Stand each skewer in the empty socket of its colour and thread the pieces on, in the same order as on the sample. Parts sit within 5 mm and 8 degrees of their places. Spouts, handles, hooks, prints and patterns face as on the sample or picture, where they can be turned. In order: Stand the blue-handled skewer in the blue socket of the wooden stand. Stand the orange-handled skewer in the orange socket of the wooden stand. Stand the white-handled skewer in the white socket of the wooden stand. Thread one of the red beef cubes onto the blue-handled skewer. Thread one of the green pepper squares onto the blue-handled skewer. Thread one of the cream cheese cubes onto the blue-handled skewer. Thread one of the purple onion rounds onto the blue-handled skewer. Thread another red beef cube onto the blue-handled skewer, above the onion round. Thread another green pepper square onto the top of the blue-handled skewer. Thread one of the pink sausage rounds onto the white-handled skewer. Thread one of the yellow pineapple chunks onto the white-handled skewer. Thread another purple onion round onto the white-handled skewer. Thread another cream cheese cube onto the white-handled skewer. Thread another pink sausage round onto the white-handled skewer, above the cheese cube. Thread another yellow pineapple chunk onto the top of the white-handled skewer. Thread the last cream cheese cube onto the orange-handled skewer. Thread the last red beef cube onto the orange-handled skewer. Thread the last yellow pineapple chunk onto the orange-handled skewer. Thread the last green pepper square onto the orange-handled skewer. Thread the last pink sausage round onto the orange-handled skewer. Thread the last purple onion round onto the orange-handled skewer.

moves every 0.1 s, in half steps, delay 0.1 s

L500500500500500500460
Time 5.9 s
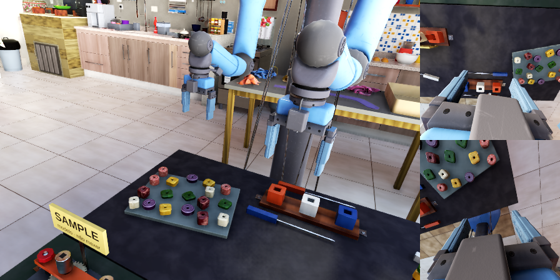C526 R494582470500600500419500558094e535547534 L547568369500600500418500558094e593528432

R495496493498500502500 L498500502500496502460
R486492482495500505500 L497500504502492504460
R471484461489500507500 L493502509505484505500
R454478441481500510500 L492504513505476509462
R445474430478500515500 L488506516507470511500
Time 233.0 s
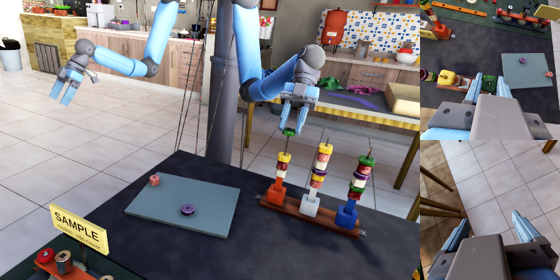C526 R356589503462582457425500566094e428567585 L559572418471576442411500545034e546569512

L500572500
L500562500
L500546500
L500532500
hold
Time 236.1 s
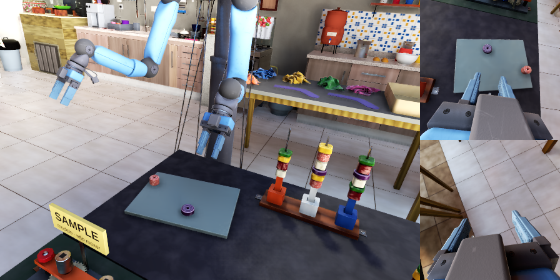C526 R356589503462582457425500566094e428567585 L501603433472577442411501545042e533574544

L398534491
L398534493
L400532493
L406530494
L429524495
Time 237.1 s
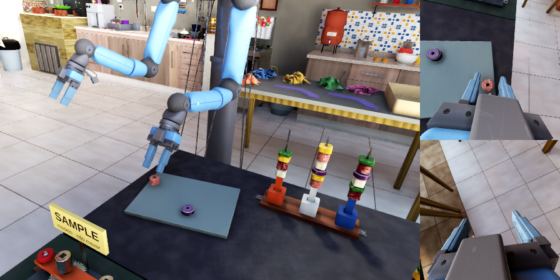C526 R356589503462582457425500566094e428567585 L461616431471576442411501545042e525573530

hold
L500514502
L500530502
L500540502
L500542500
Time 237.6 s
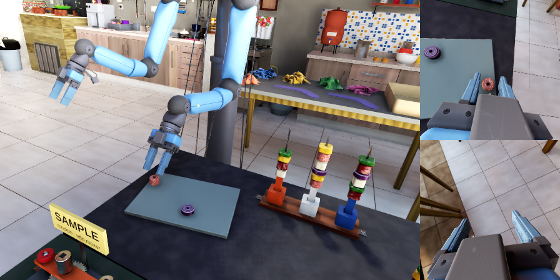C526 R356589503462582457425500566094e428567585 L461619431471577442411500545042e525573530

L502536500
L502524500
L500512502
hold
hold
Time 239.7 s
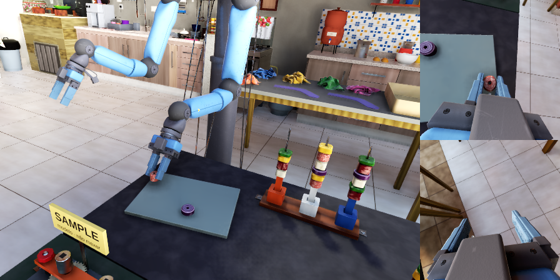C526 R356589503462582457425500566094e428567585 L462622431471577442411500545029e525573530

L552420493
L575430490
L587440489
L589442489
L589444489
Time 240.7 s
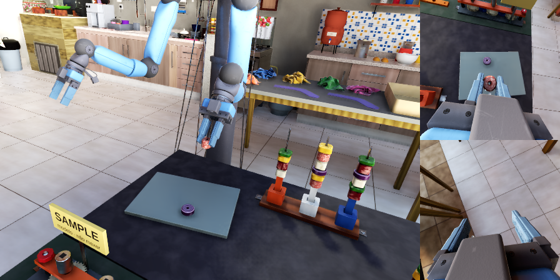C526 R356589503462582457425500566094e428567585 L505586426471576442411500545029e531574533

L589444487
L589444487
L591444488
L591444488
L591448488
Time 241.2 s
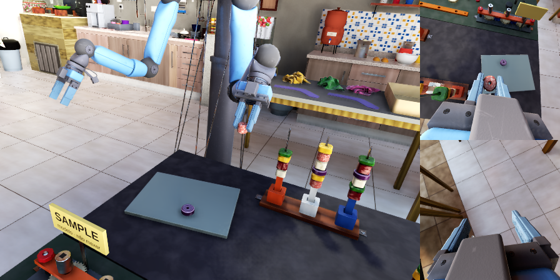C526 R356589503462582457425500566094e428567585 L529571422471576442411500545029e535572522

L593454488
L595466488
L593478488
L571490491
L548500494
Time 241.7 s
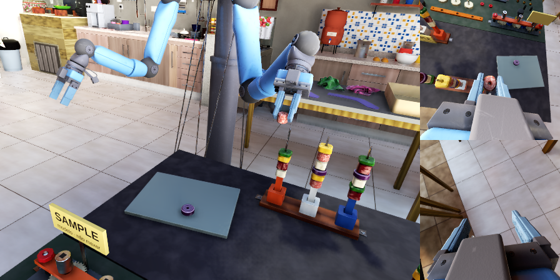C526 R356589503462582457425500566094e428567585 L555561419471576442411500545029e545568509

L524502497
hold
hold
hold
L498512500
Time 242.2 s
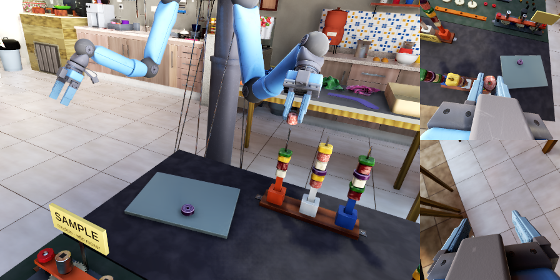C526 R356589503462582457425500566094e428567585 L559562418471577442411500545029e548567508

L498524500
L500526502
L500528502500498500500
L500542500
L500558500
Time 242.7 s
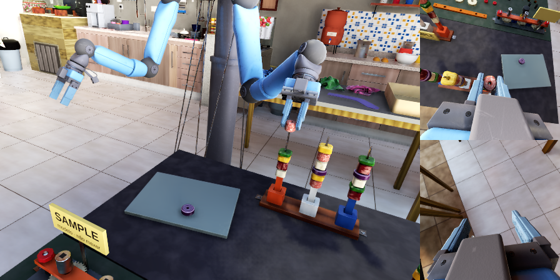C526 R356589503462582457425500566094e428567585 L559568418472576442410500544029e547568511

L500570500
L500568500
L500556500
L500540500
L500522500
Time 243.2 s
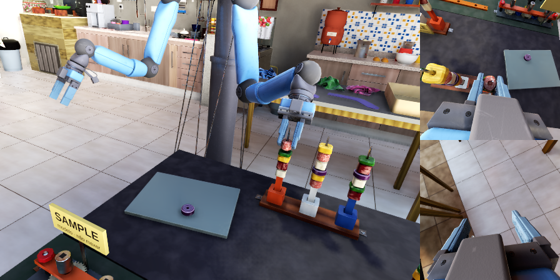C526 R356589503462582457425500566094e428567585 L559582418472576442410500544029e543570517

hold
hold
hold
L500508500504500499519
hold
hold
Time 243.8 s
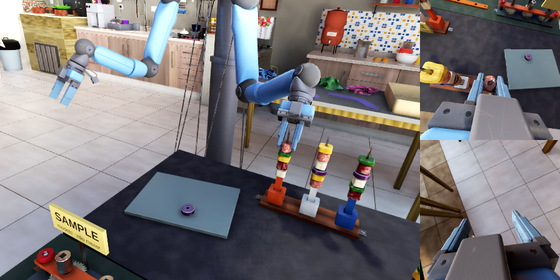C526 R356589503462582457425500566094e428567585 L559583418472576442410501544029e543571518

hold
hold
L500500498
L500498502
L506494515
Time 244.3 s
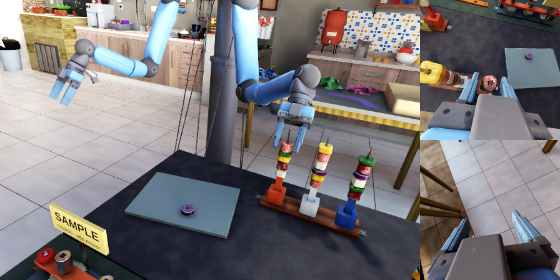C526 R356589503462582457425500566094e428567585 L559585418472577443410500544048e543571518

L514490530
L517484550
L510476561
L480468549
L445468529
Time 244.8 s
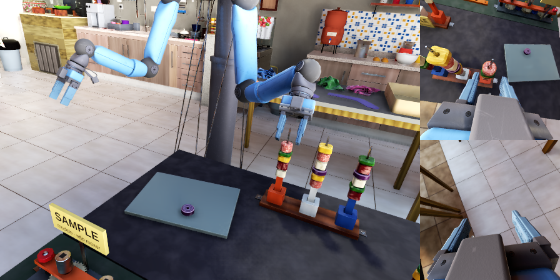C526 R356589503462582457425500566094e428567585 L562581428472577443410500544048e542572523

L418484506
L406504488
R500500500 L408526472
L417542462
L424552455
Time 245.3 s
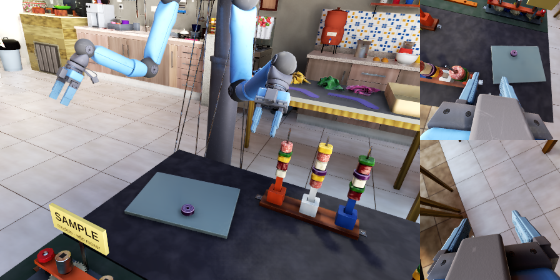C526 R356589503462582457425500566094e428567585 L541579429472577443410500544048e536573529

L425556453
L425556453
L425556453
L425558451498500502500
L427558451
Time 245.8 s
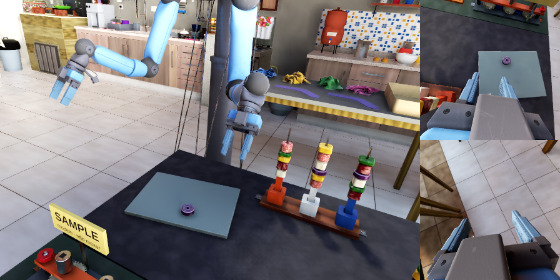C526 R356589503462582457425500566094e428567585 L520594417472577443410500544048e533573526

L427556453
L427556453
L429554453
L434550456
L449538466
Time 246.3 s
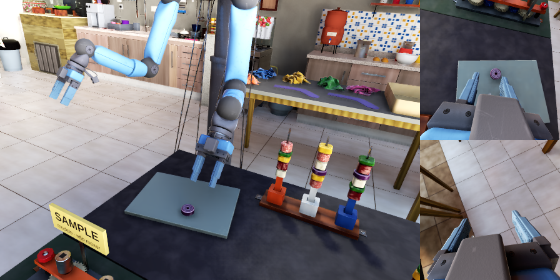C526 R356589503462582457425500566094e428567585 L500610404471577443410500544048e529571516

L469524478
L485512490
hold
hold
hold
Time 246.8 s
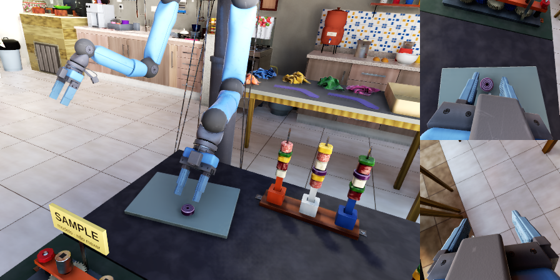C526 R356589503462582457425500566094e428567585 L491616399471577443410500544048e526569511

hold
hold
L502514498
L504528498
L502538500
L500542500
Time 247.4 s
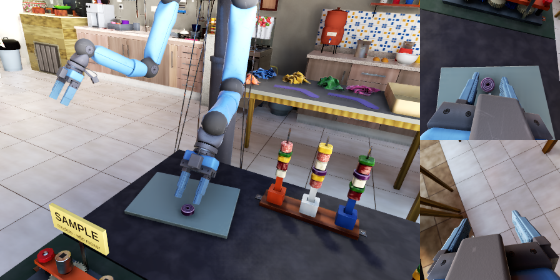C526 R356589503462582457425500566094e428567585 L492620399471577443410500544048e526569510

L500534500500502498500
L500524500
L500512502500500500500
hold
hold
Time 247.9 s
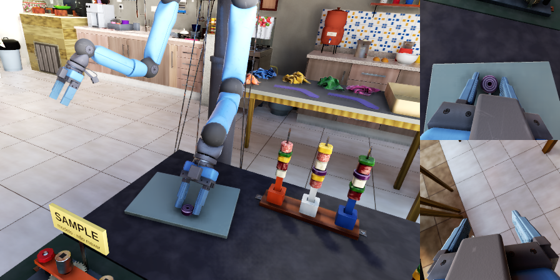C526 R356589503462582457425500566094e428567585 L492628399471577443411500545048e525568509

L500500500500500500484
L500500500
hold
hold
hold
hold
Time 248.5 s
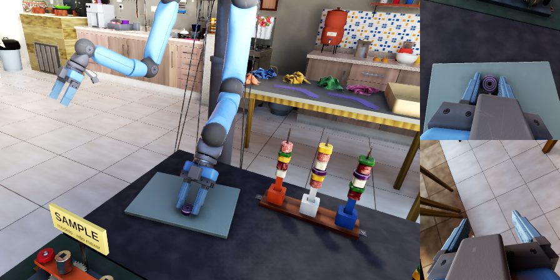C526 R356589503462582457425500566094e428567585 L492628399471577443411500545037e525568509

hold
hold
L500482500
L502460500
L510432503
L523412507
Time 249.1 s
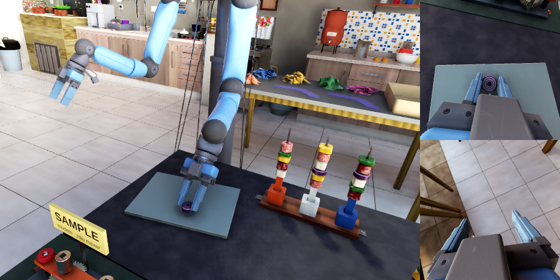C526 R356589503462582457425500566094e428567585 L492624399471577443411500545035e526569510

L542408513
L561416518
L569420519
L571422521
L573422521
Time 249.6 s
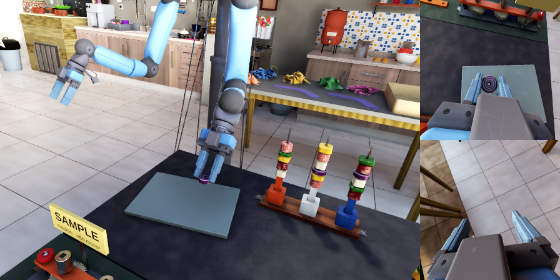C526 R356589503462582457425500566094e428567585 L504600402471577442411500545035e529570514

L573422521
L573422521
L575422521
L575422521
L577426522
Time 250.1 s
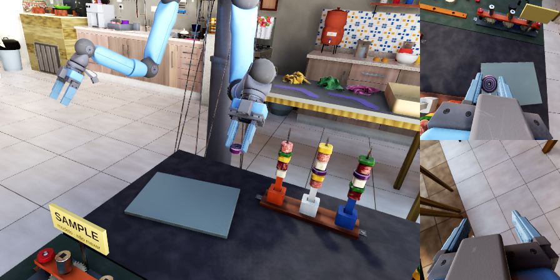C526 R356589503462582457425500566094e428567585 L524579408471577442411500545035e535570513

L584434524
L590446527
L594462526
L592478526
L573492521
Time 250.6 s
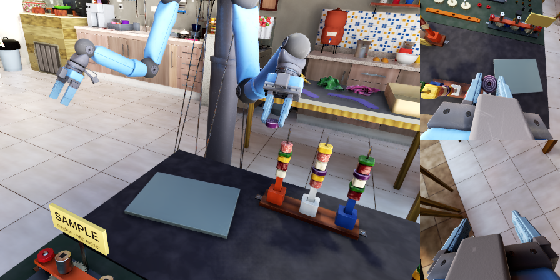C526 R356589503462582457425500566094e428567585 L548563415471577443411500545035e543567508

L548500514
L523500507
hold
hold
hold
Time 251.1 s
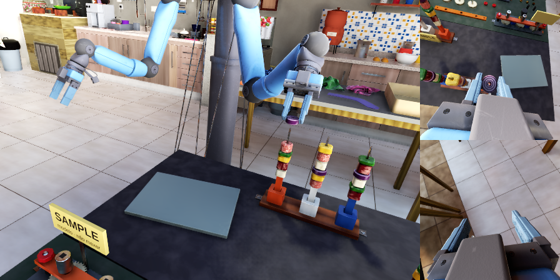C526 R356589503462582457425500566094e428567585 L559562418471577443411500545035e548567508

L500510500
L500520498
L500524500
L500524500
L500528500
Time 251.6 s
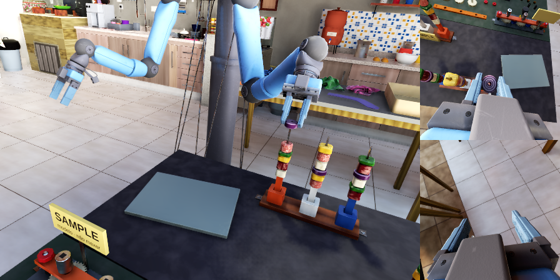C526 R356589503462582457425500566094e428567585 L559565418471577443411500545035e547567509

L500534500
L500544502
L500550500
L500544498
L500532500
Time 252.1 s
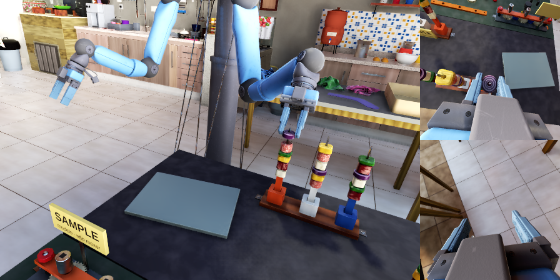C526 R356589503462582457425500566094e428567585 L559574418471576442411500545035e545569514

L500520500
hold
hold
hold
L500508498502500500519
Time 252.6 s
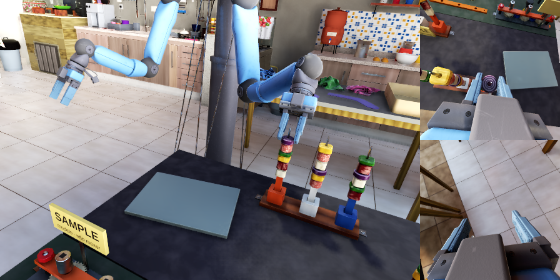C526 R356589503462582457425500566094e428567585 L559577418471576442411501545035e544570515

hold
hold
hold
hold
hold
L501498504
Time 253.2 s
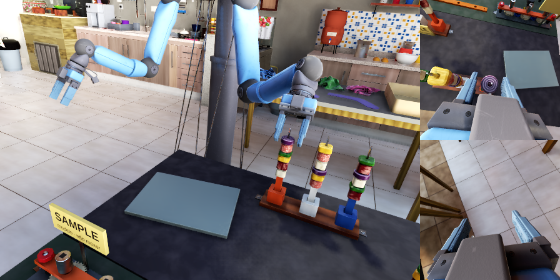C526 R356589503462582457425500566094e428567585 L559579418471577443411500545054e544570515

L505492511
L511486525
L522476544
L528468559
L530464565
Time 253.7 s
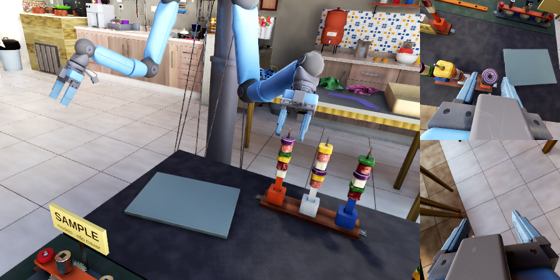C526 R356589503462582457425500566094e428567585 L562575423472577442411500545054e545570517

L530464565
L524472549
L516482530
L508492515
hold
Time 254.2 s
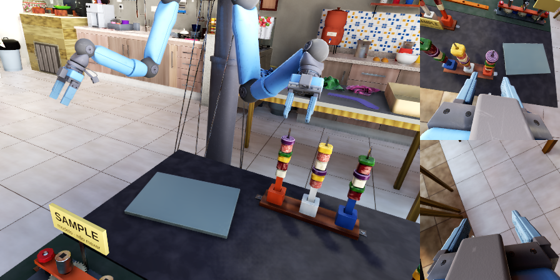C526 R356589503462582457425500566094e428567585 L569567437472577442411501545054e546571521

hold
hold
hold
hold
hold
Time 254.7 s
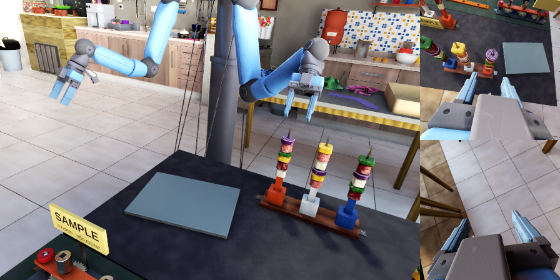C526 R356589503462582457425500566094e428567585 L569567438471577442411500545054e547571521

hold
hold
hold
hold
hold
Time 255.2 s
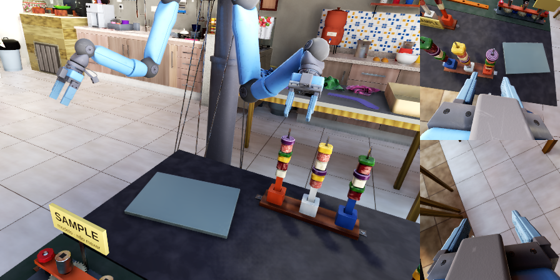C526 R356589503462582457425500566094e428567585 L569567438471577443411500545054e547571521

done
